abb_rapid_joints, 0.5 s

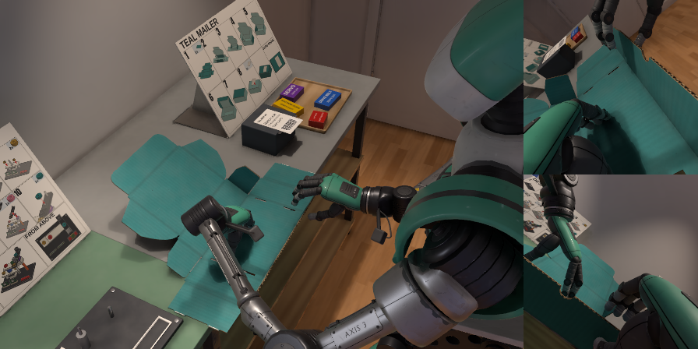R joints 9 47 -60 133 -60 -63 84, 405 -81 801, 69 5 -72, 71 10 69, 37, tips 16 22 124, 21 74 125, 4 75 125, -12 75 122, -28 77 109. L joints 46 26 -41 87 72 -74 -54, 508 49 753, 1 -4 -100, -6 100 -4, 96, tips 15 16 121, 21 -106 124, 3 -108 124, -13 -107 122, -28 -104 102. Torso joints 203. Base. Camera 84 734 1635, 36 -68 -64, -89 -46 -1
T_ROB_R: MoveAbsJ [8.8,47.3,-60.2,133.1,-59.7,-63.1,84.2], vmax, fine, tool0;
T_ROB_R: g_MoveTo 36.9;
T_ROB_R: Set_thumb [16.1,22.5,124.0];
T_ROB_R: Set_index [21.1,74.1,125.3];
T_ROB_R: Set_middle [4.1,74.6,125.0];
T_ROB_R: Set_ring [-12.3,74.9,121.8];
T_ROB_R: Set_little [-27.6,76.7,109.2];
T_ROB_L: MoveAbsJ [45.9,26.4,-41.3,87.0,72.5,-74.5,-53.6], vmax, fine, tool0;
T_ROB_L: g_MoveTo 96.0;
T_ROB_L: Set_thumb [15.2,15.6,120.5];
T_ROB_L: Set_index [21.1,-106.0,124.1];
T_ROB_L: Set_middle [3.3,-108.2,124.5];
T_ROB_L: Set_ring [-12.5,-106.9,121.6];
T_ROB_L: Set_little [-28.1,-104.4,102.2];
Set_torso [203.3];
Set_base [0.0,0.0,0.0];

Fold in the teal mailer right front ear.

T_ROB_R: MoveAbsJ [12.0,75.8,-49.5,138.2,-28.7,-39.0,91.6], vmax, fine, tool0;
T_ROB_R: g_MoveTo 39.7;
T_ROB_R: Set_thumb [15.2,19.5,124.1];
T_ROB_R: Set_middle [4.1,74.7,125.1];
T_ROB_R: Set_ring [-12.4,75.2,121.7];
T_ROB_R: Set_little [-27.4,77.0,109.3];
T_ROB_L: MoveAbsJ [46.3,25.9,-42.6,85.7,71.4,-75.2,-53.6], vmax, fine, tool0;
T_ROB_L: Set_thumb [14.2,16.2,120.4];
T_ROB_L: Set_index [21.1,-105.7,124.2];
T_ROB_L: Set_middle [7.4,-103.1,127.5];
Set_base [-0.1,-0.1,0.0];
